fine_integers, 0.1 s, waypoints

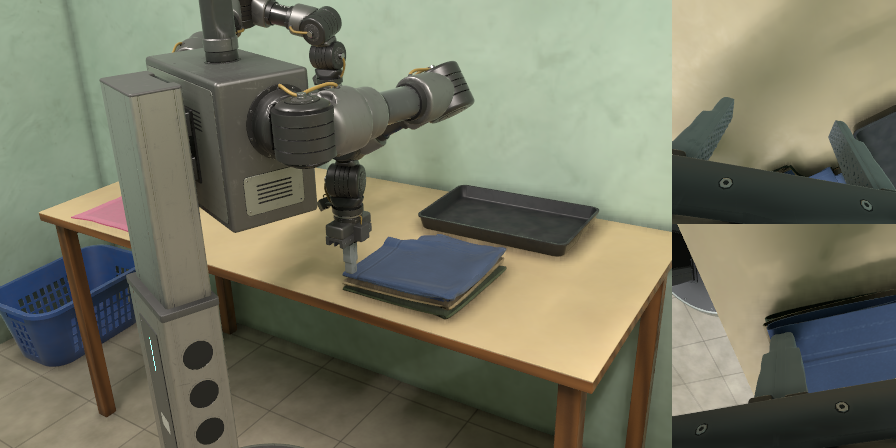R 288 -27 57, 0 0 -100, 93 36 0, 0. L 476 330 252, 0 0 -100, 92 -40 0, 90. Base. Camera -484 -1281 797, 47 79 -39, 85 -53 -6
28758,-2698,5681,-17709,-25925,54,0,47632,33021,25212,26200,17244,-4,9008,0,0,0

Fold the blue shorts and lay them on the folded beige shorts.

28719,-2672,5110,-17894,-25800,63,0,47626,33015,25217,26263,17103,1,9008,-1,0,3
